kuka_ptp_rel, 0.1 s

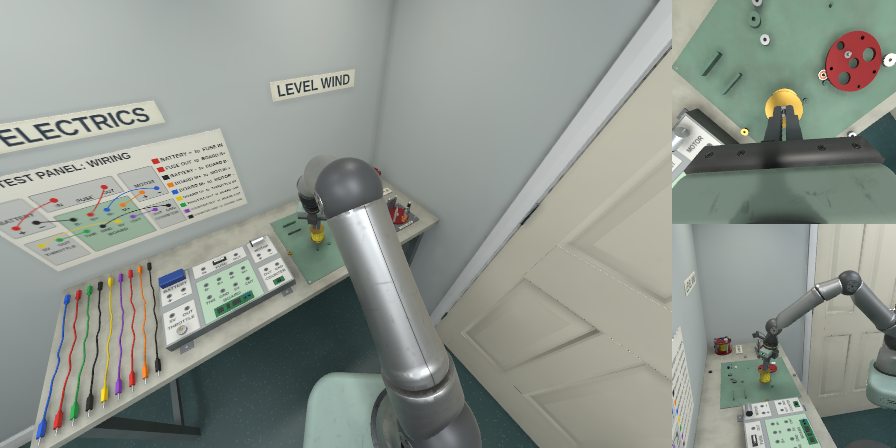R joints -33 41 -10 88 1 40 28, 610 251 103, 21 -1 -98, -6 -100 0, 5. Torso joints 530. Head 2 45. Camera 13 153 720, 70 3 -71, 4 -100 0

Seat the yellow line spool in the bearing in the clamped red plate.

PTP_REL {A1 1.43, A2 -1.04, A3 0.11, A4 -0.87, A5 0.05, A6 1.79, A7 -1.47}
GRIP(0.5)
